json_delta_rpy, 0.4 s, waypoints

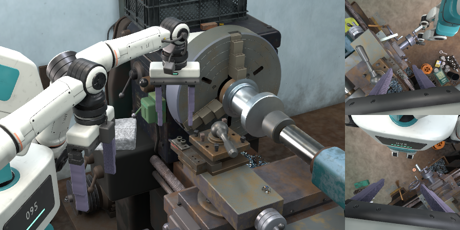R 304 28 383, 0 0 -100, 0 100 0, 128. L 347 430 334, 0 0 -100, -95 -30 0, 70. Camera 785 -868 1113, -28 83 -49, 95 32 -1

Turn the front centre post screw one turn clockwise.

{"done": true}
